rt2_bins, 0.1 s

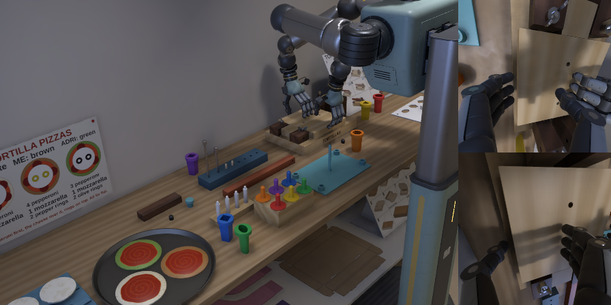R 553 -40 84, -28 2 -96, -96 1 28, 90, tips 0 -54 145, 23 53 146, 0 53 147, -23 53 147. L 408 -39 102, 29 1 -96, 96 0 29, 69, tips 0 45 144, 23 -42 146, 0 -42 146, -23 -43 146. Base. Camera -747 1427 949, 68 -56 -47, -66 -74 -8

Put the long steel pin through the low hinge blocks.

0 128 128 128 128 128 128 74 128 128 128 128 128 128 128 128 128 128 128 128 128 128 129 128 128 128 115 128 128 128 128 128 128 128 128 128 128 128 128 128 128 128
